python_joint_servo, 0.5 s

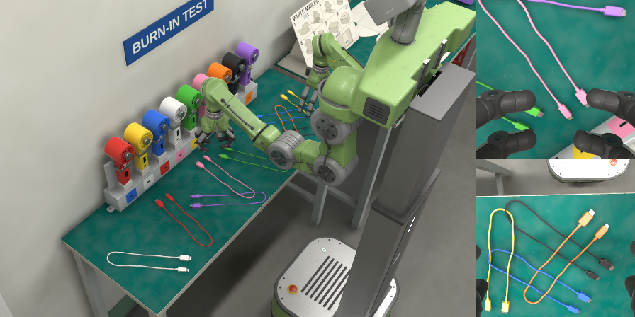R joints -3 -61 95 85 105 165 18, 342 -184 187, 0 0 -100, 0 100 0, 126, tips 18 -74 147, 18 74 147, -18 74 147, -18 -74 147. L joints -1 -8 69 51 118 149 -13, 511 196 139, -3 2 -100, 67 75 0, 39, tips 18 32 135, 18 -23 129, -18 -23 129, -18 23 129. Torso joints 742. Base. Camera -351 1248 1531, 40 -55 -73, -79 -61 3
right.servo_j([-0.050, -1.072, 1.650, 1.486, 1.837, 2.872, 0.316])
right.gripper.move(0.126)
right.move_thumb(0.018, -0.074, 0.147)
right.move_index(0.018, 0.074, 0.147)
right.move_middle(-0.018, 0.074, 0.147)
right.move_ring(-0.018, -0.074, 0.147)
left.servo_j([-0.014, -0.147, 1.209, 0.888, 2.051, 2.608, -0.221])
left.gripper.move(0.039)
left.move_thumb(0.018, 0.032, 0.135)
left.move_index(0.018, -0.023, 0.129)
left.move_middle(-0.018, -0.023, 0.129)
left.move_ring(-0.018, 0.023, 0.129)
torso.move(0.742)
base.move(0.000, 0.000, 0.000)

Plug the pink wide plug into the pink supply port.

left.servo_j([0.017, 0.101, 0.744, 1.028, 2.189, 2.452, 0.504])
left.gripper.move(0.038)
left.move_thumb(0.018, 0.027, 0.131)
left.move_index(0.018, -0.027, 0.131)
left.move_middle(-0.018, -0.027, 0.131)
left.move_ring(-0.018, 0.027, 0.131)
